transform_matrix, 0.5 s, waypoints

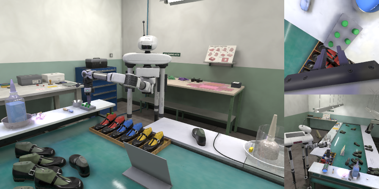R 384 -479 920, -1 1 -100, -100 -8 0, 30. Base. Camera 1774 -180 1326, -97 8 -24, 8 100 2
matrix: 0.081 -0.997 -0.005 0.384 -0.997 -0.081 0.008 -0.479 -0.009 0.005 -1.000 0.920; gripper: 0.030
base: 0.000 0.000 0.000

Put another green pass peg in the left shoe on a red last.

matrix: 0.080 -0.997 -0.002 0.386 -0.997 -0.080 0.001 -0.486 -0.001 0.002 -1.000 0.912
